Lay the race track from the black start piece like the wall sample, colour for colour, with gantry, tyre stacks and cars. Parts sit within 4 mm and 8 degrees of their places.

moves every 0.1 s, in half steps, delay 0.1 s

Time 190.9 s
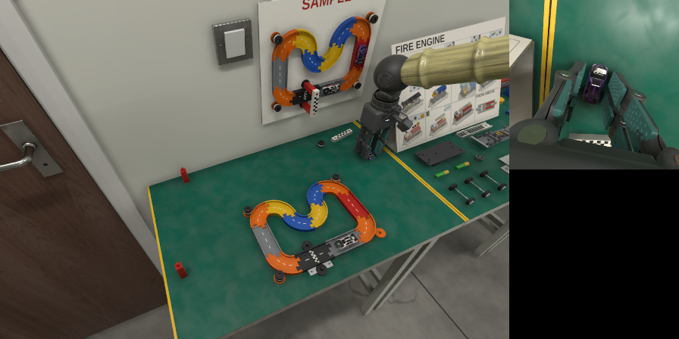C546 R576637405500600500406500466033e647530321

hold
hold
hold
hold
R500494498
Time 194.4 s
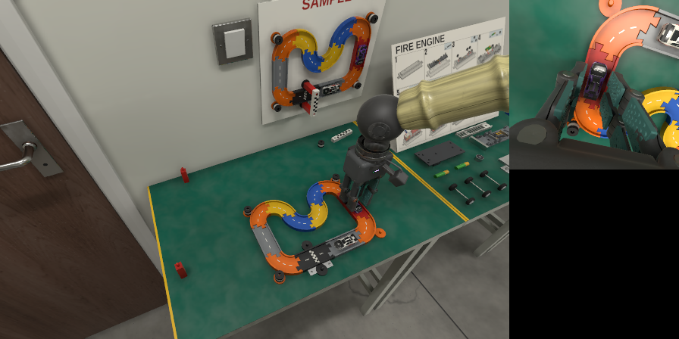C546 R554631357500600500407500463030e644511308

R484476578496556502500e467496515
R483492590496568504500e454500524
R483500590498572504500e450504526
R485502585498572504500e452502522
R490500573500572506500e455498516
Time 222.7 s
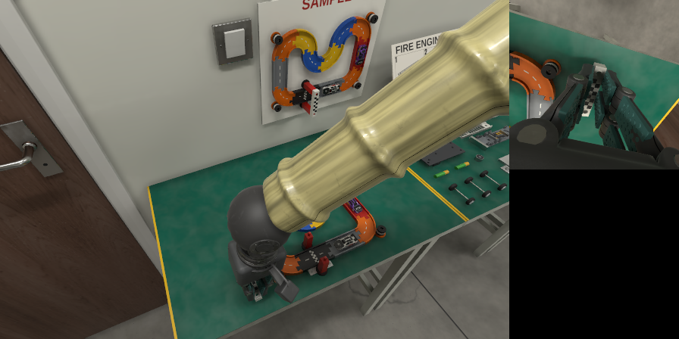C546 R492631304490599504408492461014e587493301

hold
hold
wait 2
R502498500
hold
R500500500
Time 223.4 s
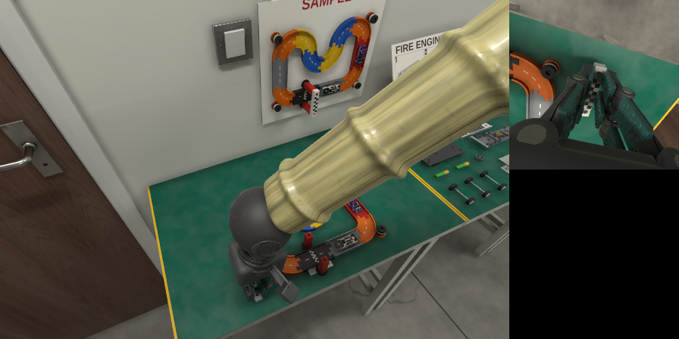C546 R493630304490599504408492461014e587492301

hold
hold
R500510500
R500520500
R498524500
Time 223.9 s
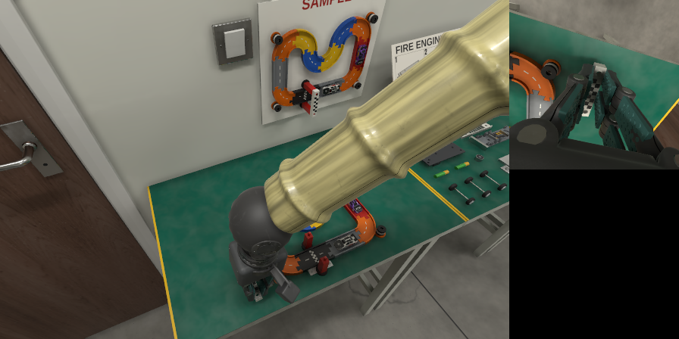C546 R493632304490599504408492461014e585493301

R498524500
R500518500
R500510500
R500504500
R500502500500500500510
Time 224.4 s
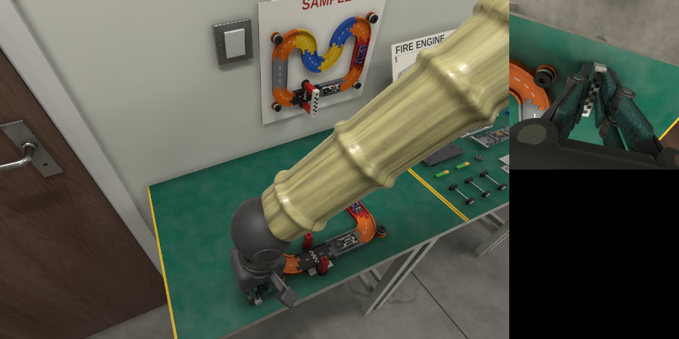C546 R492637304490599504408492461014e582493302

R500500500500500500509
hold
hold
R500496500
R500482500
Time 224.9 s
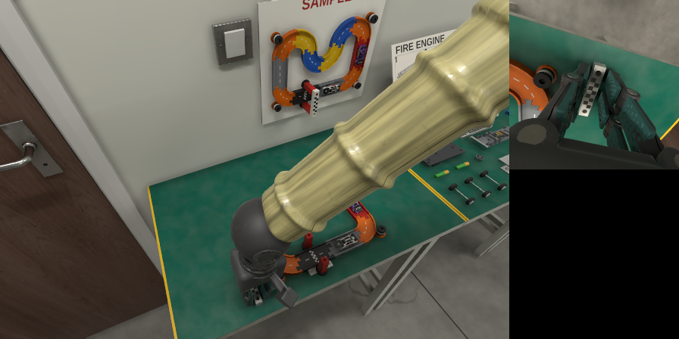C546 R492637304490599504408492461023e582493302

R500470502500500498500
R495474512495502488500e509512517
R490490521492502481500e486528531
R489500519495502484500
R494500504
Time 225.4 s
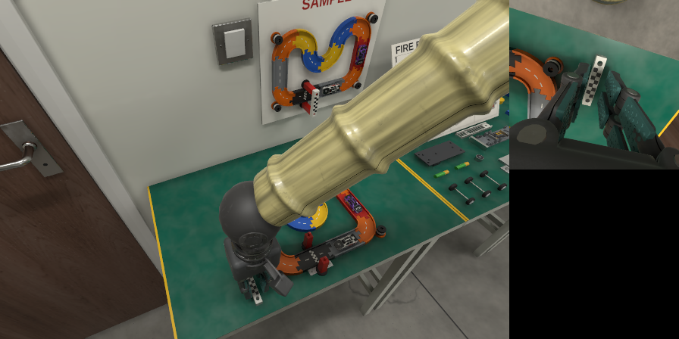C546 R491632307499600500407499462023e582496305

hold
hold
R500514500498498500503
R500526498
R500528500
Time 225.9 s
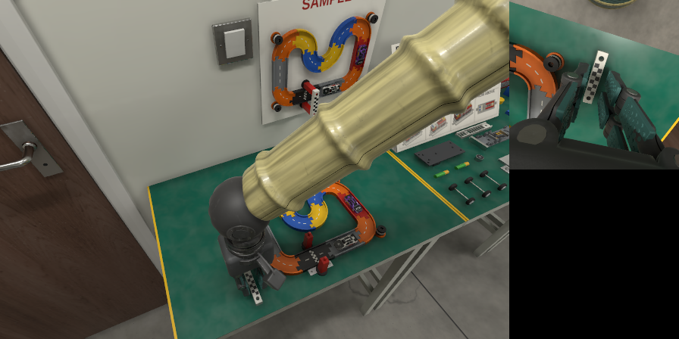C546 R491634307500600500408500462026e581497306

R500522500
R502514498
R500506500500500500484
hold
hold
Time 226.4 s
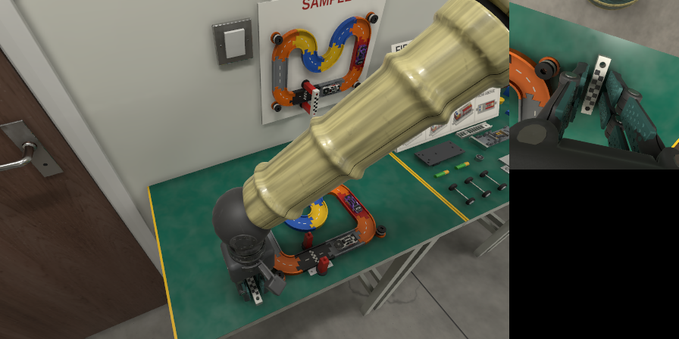C546 R491638307500600500408500462016e579498307

hold
R502496500
R502472500500500500496e522494496
R508444503e543486491
R535426517e577480488
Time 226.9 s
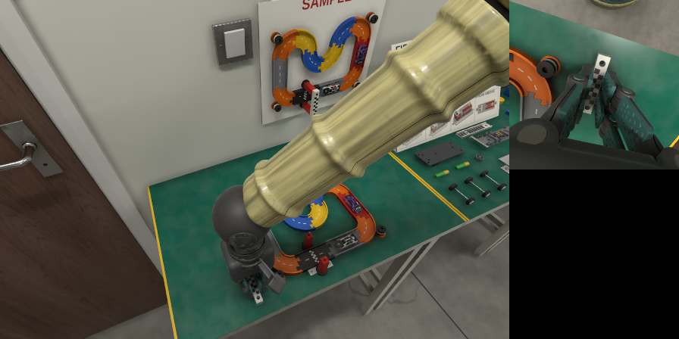C546 R491634307500600500408500462014e583496305

R567424531e607482485
R594448543e622494490
R606476548e618506495
R600494546e604510498
R588500541e586512497
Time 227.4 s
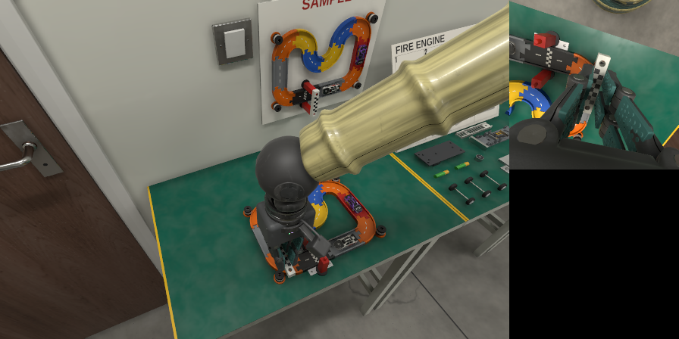C546 R513620317499600499408499462014e614495303

R563506529e556510498
R540510519e532508499
R519508509502498498500
R506504504
hold
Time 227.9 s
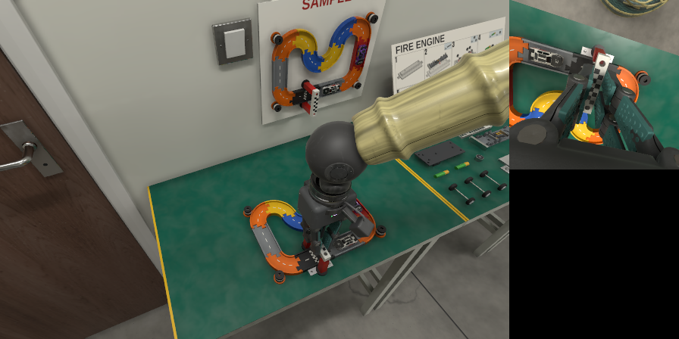C546 R525622322500600500408500461014e623497303

hold
R500504500
R500506500
R498510500
R498510498
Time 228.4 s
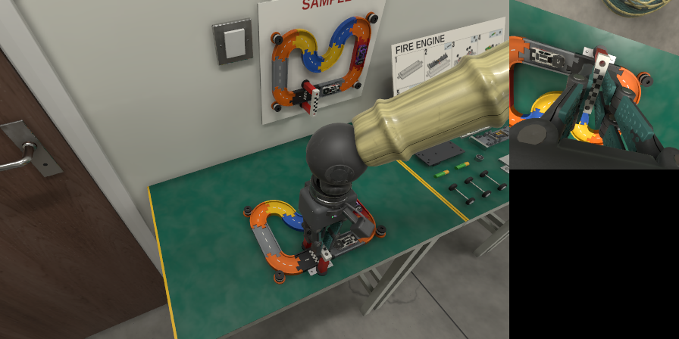C546 R525623322500600500408500461014e622497303

hold
hold
hold
R500506500
R500510500
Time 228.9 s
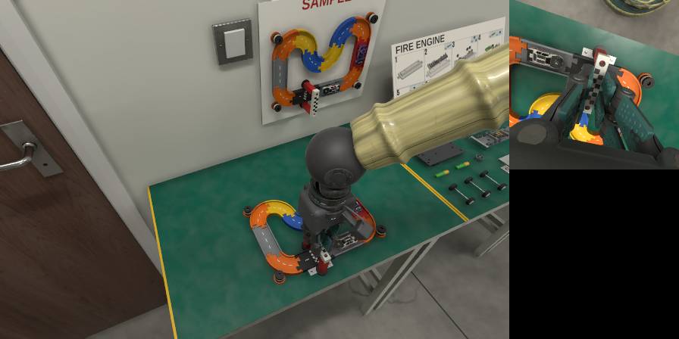C546 R525624322500600500408500461014e621498303

R500508500
R500502500500500500510
R500500500500500500509
hold
hold
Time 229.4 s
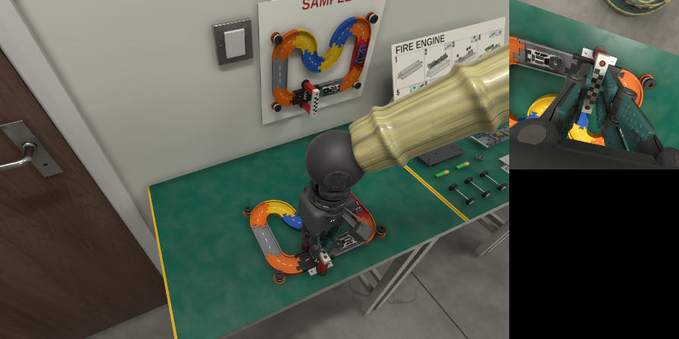C546 R525625322500600500408500461023e621498304

R500496500
R500480500
R500458500e521494486
R500432500e532490475
R502414500500500500540e537486467
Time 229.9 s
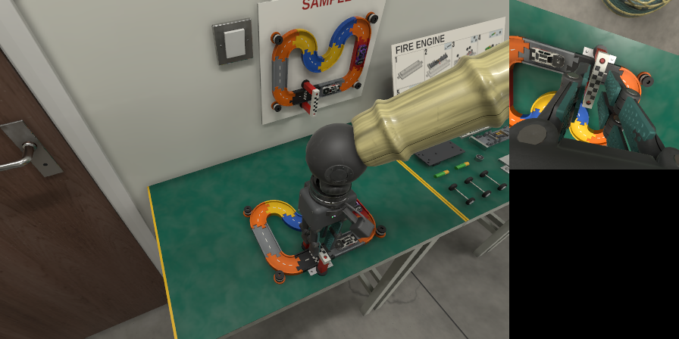C546 R525619322500600500408500461023e625496301

R510394505500502500540e551484458
R525388512500500500540e561488457
R550412522500500500540e573502462
R573448530500500498540e580516472
R575478532498500498535
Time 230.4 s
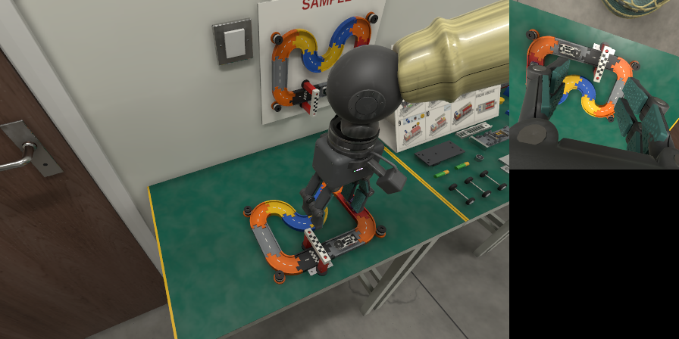C546 R533594325499600501408500461080e643495290

R560494527
R535500515
hold
hold
R498502500
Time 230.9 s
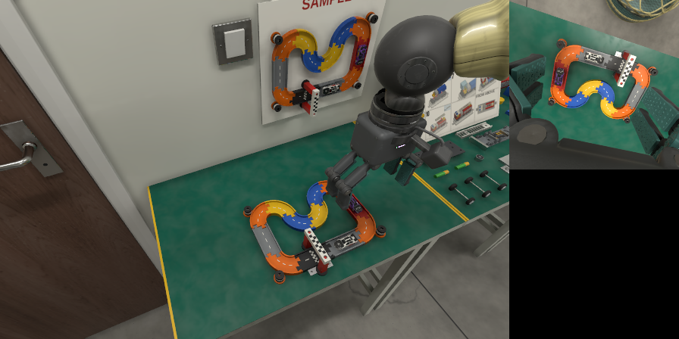C546 R544593330500600500408500461112e650498288

hold
hold
hold
hold
hold
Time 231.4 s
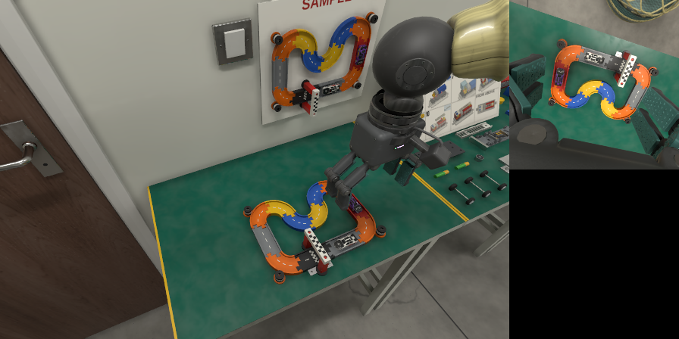C546 R544593330500600500408500461112e650498288

hold
hold
hold
hold
hold
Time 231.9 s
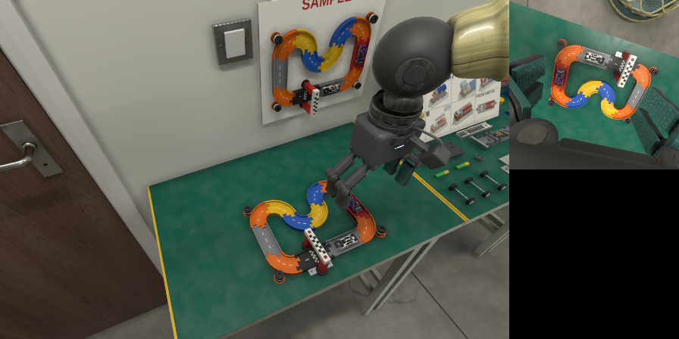C546 R544593330500600500408500461112e650498288

done
